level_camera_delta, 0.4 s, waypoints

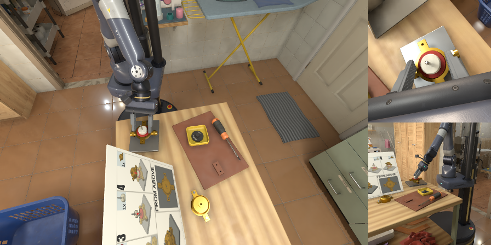R -167 579 337, -8 81 -58, -99 0 14, 55. Base. Camera 1507, 0 84 54, 100 0 0

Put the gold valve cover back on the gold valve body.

R518452495491496495525 B500500500
